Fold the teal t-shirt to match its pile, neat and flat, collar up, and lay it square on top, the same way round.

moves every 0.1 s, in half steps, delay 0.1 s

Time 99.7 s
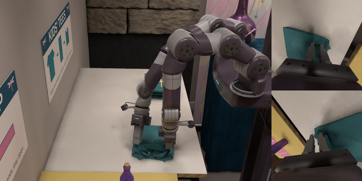C530 R503732536487592463536539585015e553630584 L539732532506594534492534406016e541608514

R509500537 L501500542
R510500540500500500497 L500500544501498503497
R510502540 L498502543
R509502533 L499502537
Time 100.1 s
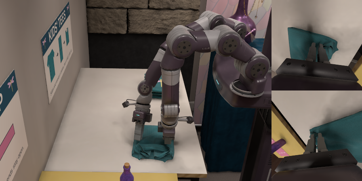C530 R505732543487592463536539585012e553627588 L539732540505594534493534406012e541608521

R508502521 L501500522
hold
hold
hold
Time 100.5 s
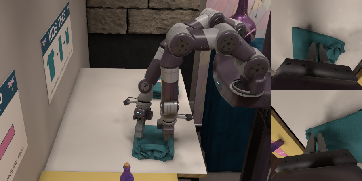C530 R506733548487592463536539585012e553626590 L538733545505594534493534406012e541609526

hold
R504504502500500500503 L501506503499500502503
R504512502500500500497 L499512502499500502497
R504516500499498502500 L497516501500500504500
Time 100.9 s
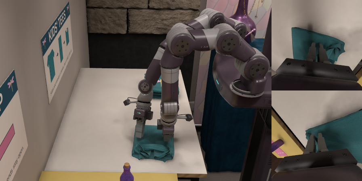C530 R506733547487592464536539585015e553626590 L538734545504594534492534406015e541609526

R504516500 L498516499500500504497
R505516498500496500500 L498516499500498504500
R505516498498496499500e507528503 L499516497500498504500e492518494
R505514498 L497516497500500504500
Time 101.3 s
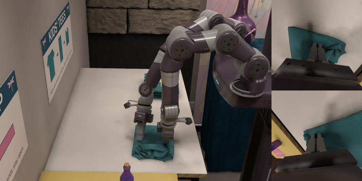C530 R507737547488592463534539586009e553630590 L538737545502594534492534406006e541613525

R503512497499498502495 L498514495500500504494
R504510495499496502500 L499510493500500504500
R503506493497496501500e505522502 L500506491498498504500e501506494
R501504487 L500504487
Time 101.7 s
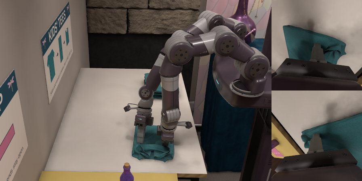C530 R507741546488592462532540586000e554634590 L537741543499594535491535407000e540617524

R500502480496500500500 L500502480497500501500
R498500475 L501500474
R500502471496500500500 L500500471497500501500
R499500469495500502500 L498500471
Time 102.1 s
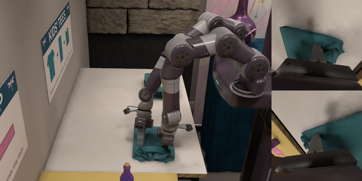C530 R507742542488591460531541585000e555638589 L536742539498594534491533406000e540617520

R499500469494500504500 L498500471497500501500
R498500471492500503500 L501500470496500500500
R499500469493500501500 L499500469496500500500
R501500470493500501500e516538499 L499500469496500500500
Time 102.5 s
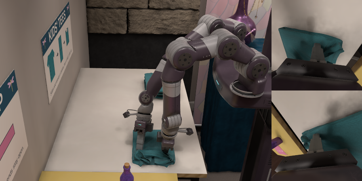C530 R506742534487589456531546583000e556642586 L536742531498595532491531405000e541617514

R500500471494500504500 L500500471
R500500471494500504500 L500498471496498500500
R500500471495500502500 L501498470
R500498471493500501500 L499498469496500500500
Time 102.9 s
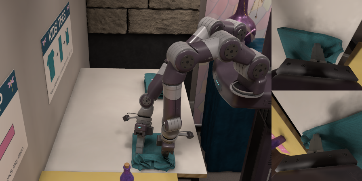C530 R506742528486587453530549582000e559647586 L535742526498595530491529405000e541617510

R499498473495500502500 L499498473495500502500
R499498478495500502500 L499496478
R500496485495502502500 L501494483497500501500
R502492490 L501490487
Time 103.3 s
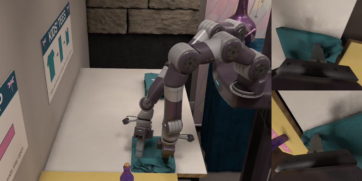C530 R505742523485585449529553580000e559650584 L535742519497596527491527404000e542616506

R501486494499500502500 L501486492
R500480496 L502482495
R502476496 L503478497
R503474499 L503476497
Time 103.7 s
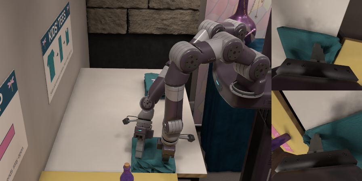C530 R505740521484584449529554579000e560649583 L535739517497596527491526404000e543614504

R504478502 L503478499
L504486502
hold
R501498503
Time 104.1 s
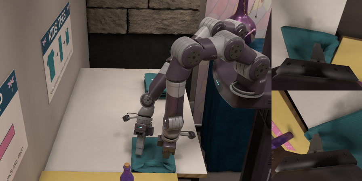C530 R505736520484584448529554579000e560645583 L535735516497596527491526404000e544610504

hold
hold
hold
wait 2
B502496500
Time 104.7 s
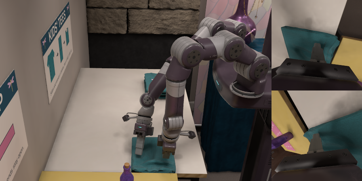C530 R505736520484584449529554579000e560645583 L535735516497596527491526404000e544610504

B507484500
B512471500
B516462500
B516463500
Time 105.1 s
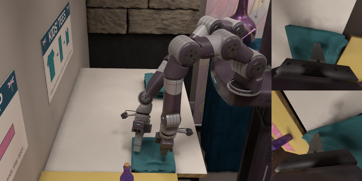C530 R502736528484584449529553579000e557645590 L532736524497596527491527404000e542610511

B512472500
L503500493500500500500
hold
R508498488 L508500488
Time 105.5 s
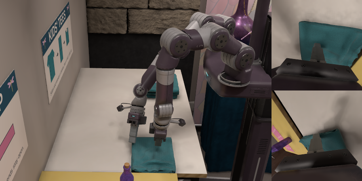C530 R499735540484584448529554579000e553645602 L528735536497597525491525404000e538610523

hold
hold
hold
hold
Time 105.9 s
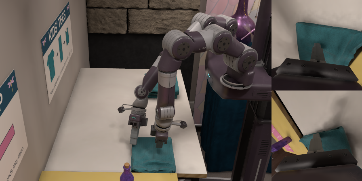C530 R499736538484584449529554579000e554645601 L529735534497596526491526404000e538610522

hold
hold
hold
R503496503500500500507 L503498503500500500510
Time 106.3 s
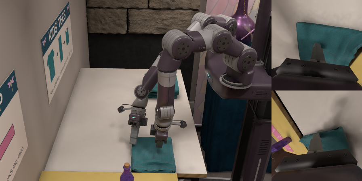C530 R499736538484584449529554579000e554645601 L529735534497596526491526404000e538610522

R502492510502498501500 L504494511496500500507
R504490515503496499506 L509490515494498499504
R507486519504496500500 L511486518492498499500
R506484520506494501506 L514486522489498499508
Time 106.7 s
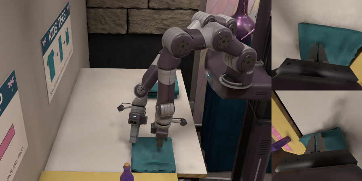C530 R499735540485585450528552580010e553644601 L529734536497597523492523403010e538609525

R507484523507494499500 L515486525489498499500
R506484525508494497507 L517486525487498499507
R506486525508492497500 L514488526487498499500
R505490522509492500508 L514490526487498499507
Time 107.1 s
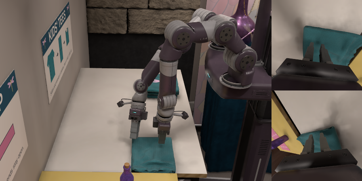C530 R500732544488588454525548584023e553638602 L532732541498599514494514401023e540605533

R507492523509492500500 L516492527486498498500
R507494523509492500503 L516496527486498498504
R507496523508492497500 L514498526485498500500
R506500520508492497503 L515500525485498500503
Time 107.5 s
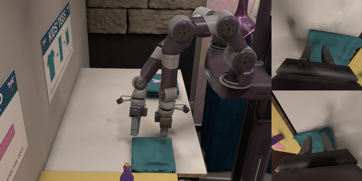C530 R501730549491591459520542588034e552635603 L535731546499600504496504400034e544604543

R507502519509492500500 L513502524485500500500
R507502519509492500503 L512502521487500500503
R506502516507492499500 L511502518488498501500
R507504514505492498500 L511504518489498499500
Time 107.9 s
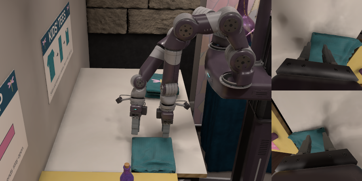C530 R502731552495593464515536592040e551634604 L537731550498600493496493400040e549604553

R506504511505494498500 L510504516489500499500
R504504511505496498500 L508504512491500500500
L505502509
R503500503502500501503
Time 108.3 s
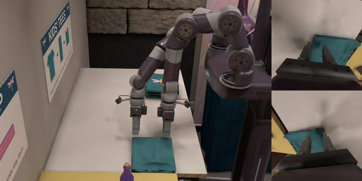C530 R503732555498594467512533594040e551635604 L538732553499599486497486401040e551606559

hold
hold
hold
hold
R504504502500498500500 L502506501498500499500
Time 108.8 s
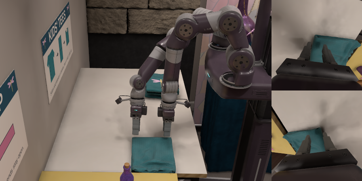C530 R503733555497595468512532594043e551635603 L539732553499599486497486401040e551606560

R504510500502498501497 L504512502
R504516502504498500500 L504516502497500501500
R504518502506498501500 L504518500497502501500
R505520502506498501500 L504520500497502501500
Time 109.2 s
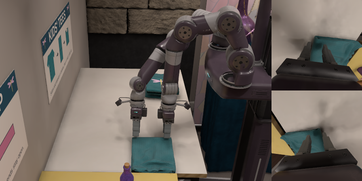C530 R503736555498595470510530595040e551637603 L539735553499599485497485401040e551609560

R504520502505496502500 L504520502497502501497
R504520502504498502500 L504520502
R502516501504498500500 L502518501498500499500
R502516501504500500497 L502516501
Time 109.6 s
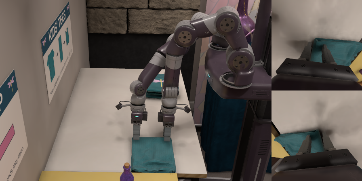C530 R504741555498597474508526596040e551643601 L539741553499599483496483402037e551615561

R500514500 L500514500
R501512498502500501500 L503512499
R503510499 L502510501
R502508501 L503508499
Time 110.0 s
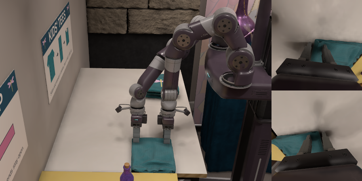C530 R504743554498597476508524597037e551646601 L539743553499599483496483402037e550617561

R502506501502500501500 L503506499
hold
R502502501500500500500 L502500501
hold
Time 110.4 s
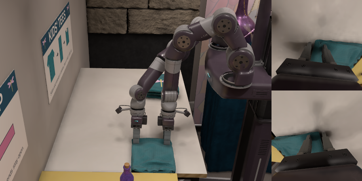C530 R504744554498597477508523597037e551648600 L539744553499598483496483402037e551619561

hold
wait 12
R502502501500500500496 L502500501500500500496
R503502499 L501500498
R503502497500500500496 L502500496500500500493
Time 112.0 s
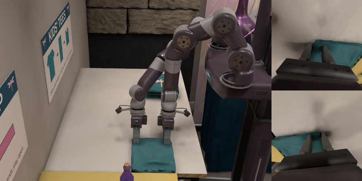C530 R504744554498597477508523597033e551648600 L539745553499598483496482402033e550619561

R502500496 L502500496
R502500496500500500494 L502500496500500500495
R503500497
R503500497500500500496 L502500496500502500496
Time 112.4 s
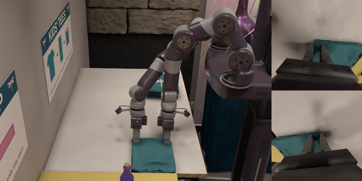C530 R503744553498597477508523597024e551649600 L539744552499598482496482402024e550619560

R502500496 L502500496
R502500496500500500495 L502500496500500500495
R502500496 L502500496
R502502496500500500494 L502500496500500500494
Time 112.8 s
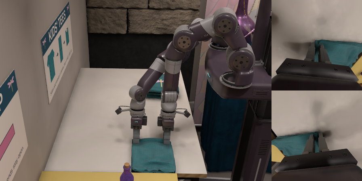C530 R503744552498597477508523597017e551649600 L539744551499598482495482402017e550618560

L502500496
R503502499500500500495 L502502495500500500496
R501500498
R503504499 L502502496
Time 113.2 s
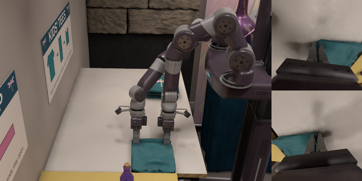C530 R503744551498597476508524597011e551650599 L539744550498598482495482402009e551618559

hold
hold
R504502502500500500495 L503502499500500500495
L503502499500500500495
